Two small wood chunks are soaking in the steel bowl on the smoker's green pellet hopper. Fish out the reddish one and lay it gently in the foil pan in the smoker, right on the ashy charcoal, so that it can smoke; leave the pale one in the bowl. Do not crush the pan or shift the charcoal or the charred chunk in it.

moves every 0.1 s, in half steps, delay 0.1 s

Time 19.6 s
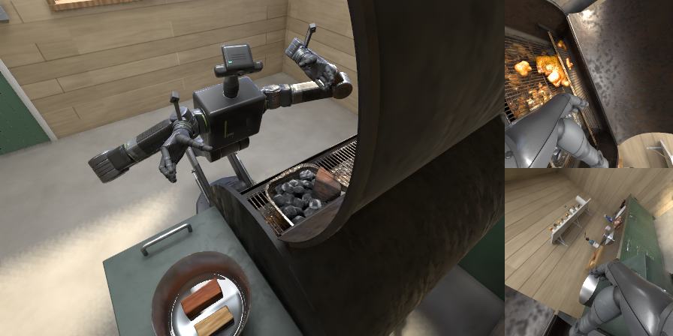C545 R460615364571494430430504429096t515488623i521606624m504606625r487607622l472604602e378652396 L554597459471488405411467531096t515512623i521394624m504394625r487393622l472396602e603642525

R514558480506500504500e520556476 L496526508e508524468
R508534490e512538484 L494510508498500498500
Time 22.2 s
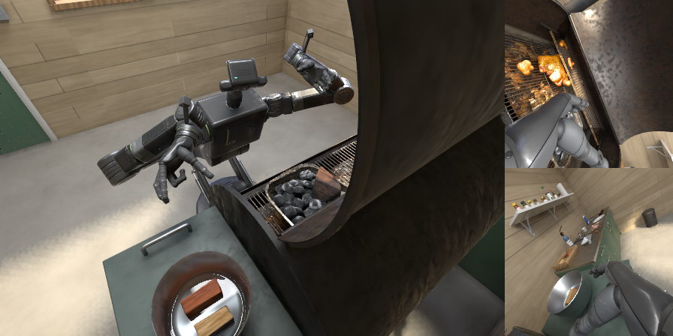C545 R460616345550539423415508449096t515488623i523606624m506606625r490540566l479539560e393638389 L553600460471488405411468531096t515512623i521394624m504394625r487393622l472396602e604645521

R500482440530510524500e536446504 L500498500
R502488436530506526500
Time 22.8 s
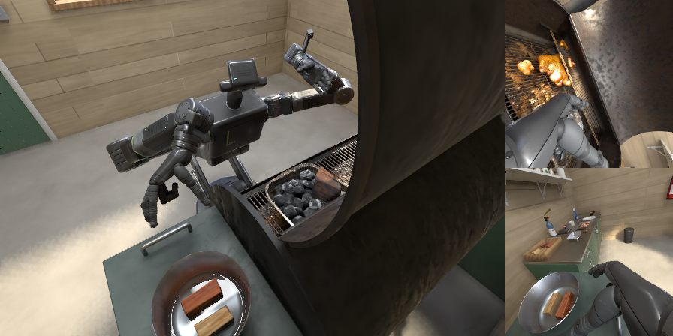C545 R460616323532573440412500453096t515488623i523606624m506606625r490540566l479539560e408627388 L554600460471488405411468531096t515512623i521394624m504394625r487393622l472396602e604645521

R519526414524480522500
R521534416522476520500
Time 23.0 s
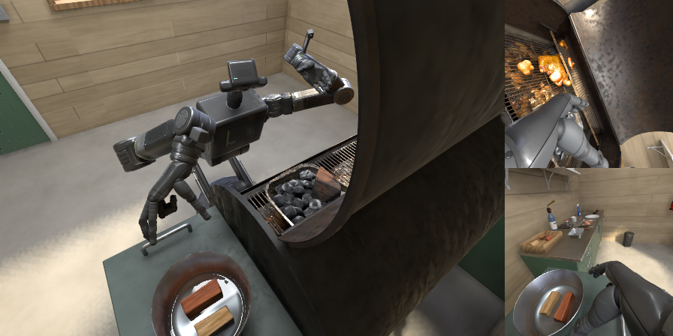C545 R463620313529583452416498445096t515488623i523606624m506606625r490540566l479539560e414626387 L554600460471488405411468531096t515512623i521394624m504394625r487393622l472396602e604645521

R521536424518474516500
R520534438512476512500
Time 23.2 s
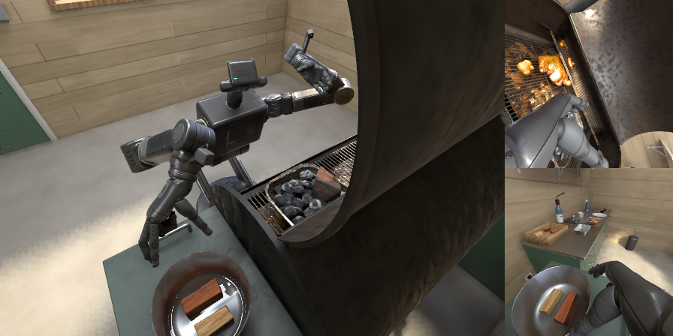C545 R465624306529587460422497438096t515488623i523606624m506606625r490540566l479539560e419625386 L554600460471488405411468531096t515512623i521394624m504394625r487393622l472396602e604645521

R516526456506480508500
R508514478502488504500
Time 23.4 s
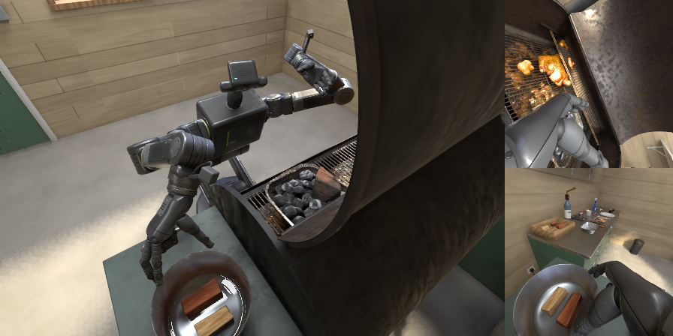C545 R466626302529588463425497434096t515488623i523606624m506606625r490540566l479539560e423626385 L554600460471488405411468531096t515512623i521394624m504394625r487393622l472396602e604645521

R502504494
hold
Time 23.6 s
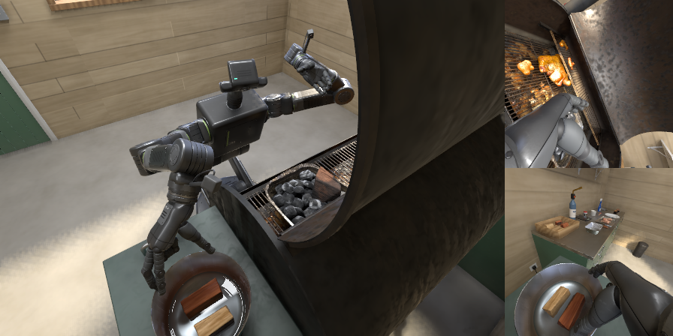C545 R466627301529589464427497432096t515488623i523606624m506606625r490540566l479539560e423626385 L554600460471488405411468531096t515512623i521394624m504394625r487393622l472396602e604645521

hold
hold
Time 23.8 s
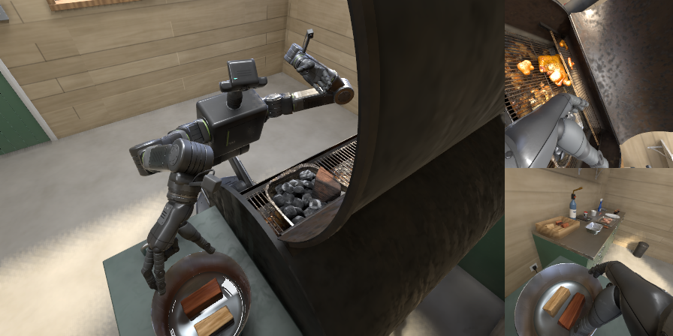C545 R466627301529588464427497432096t515488623i523606624m506606625r490540566l479539560e423627384 L554600460471488405411468531096t515512623i521394624m504394625r487393622l472396602e604645521

hold
hold
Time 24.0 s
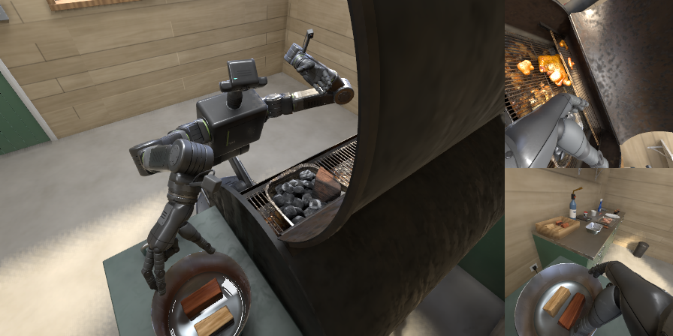C545 R466627301529588464427497432096t515488623i523606624m506606625r490540566l479539560e423627384 L554600460471488405411468531096t515512623i521394624m504394625r487393622l472396602e604645521

R498496504
hold
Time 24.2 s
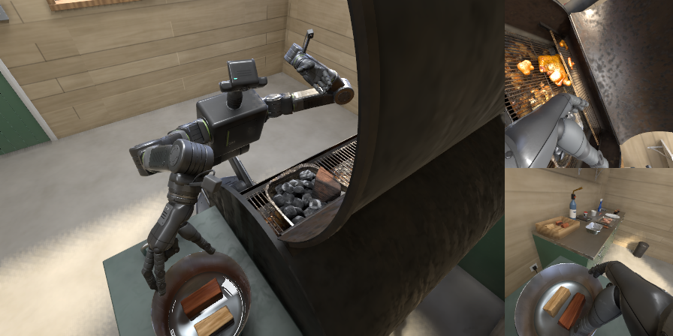C545 R466627301529588464427497432096t515488623i523606624m506606625r490540566l479539560e423627384 L554600460471488405411468531096t515512623i521394624m504394625r487393622l472396602e604645521

hold
hold
